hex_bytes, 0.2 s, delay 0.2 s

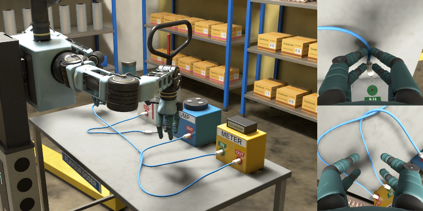R 31 631 1432, 0 100 0, 33 0 95, 40, tips 19 -28 131, 19 28 131, -19 28 131, -19 -29 131. L -297 713 1994, 3 100 1, -51 0 86, 2, tips 19 7 131, 19 -11 131, -19 -13 131, -19 11 130. Base. Camera 1568, 0 34 94, 100 1 0

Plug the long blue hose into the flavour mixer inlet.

800800800800800800A2980080080080080080080080080080080080074181A814803803864FFF800800800800800800800800800800800800800800800
